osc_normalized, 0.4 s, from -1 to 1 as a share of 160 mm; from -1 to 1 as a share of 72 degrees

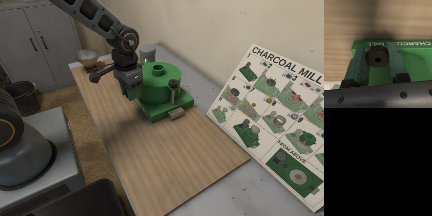R 401 67 134, 1 0 -100, -18 98 0, 31. Base. Camera 243 -420 521, 37 64 -67, 87 -50 1

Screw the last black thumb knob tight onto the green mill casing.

[0.364, 0.419, 0.256, -0.004, -0.002, 0.585, 1.00, 0.000, 0.000, 0.000]
